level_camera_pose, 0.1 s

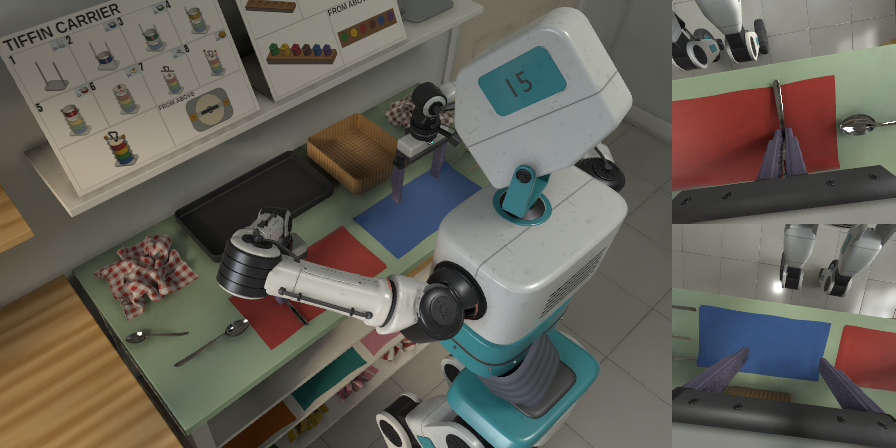R 208 1029 1075, 0 100 0, -76 0 -65, 128. L -122 1143 811, 0 100 0, -76 0 -65, 6. Base. Camera 1942, 0 74 67, 100 0 0
R552757519500600500424500435128 L469786453500600500424500435006 B500500500

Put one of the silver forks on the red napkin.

L470786453500600500424500435006
